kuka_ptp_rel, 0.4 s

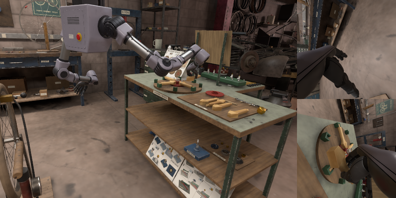R joints 25 46 82 82 -78 -99, 581 -481 934, 57 -6 -82, 10 99 0, 19, tips 15 30 124, 22 64 125, 5 64 125, -12 42 56, -28 39 52. L joints -20 12 95 -24 -95 69, 188 445 667, -52 1 -85, -22 -97 12, 96, tips 15 12 123, 26 -105 124, 5 -106 125, -16 -106 122, -40 -102 103. Torso joints 433. Base. Camera -724 -1074 1232, 74 58 -33, 63 -78 4

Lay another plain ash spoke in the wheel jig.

R: PTP_REL {A1 0.22, A2 -1.77, A3 0.99, A4 -3.56, A5 1.57, A6 3.46}
R: GRIP(4.5)
L: PTP_REL {A1 0.03, A2 0.07, A3 -0.01, A4 0.06, A5 -0.02, A6 0.00}
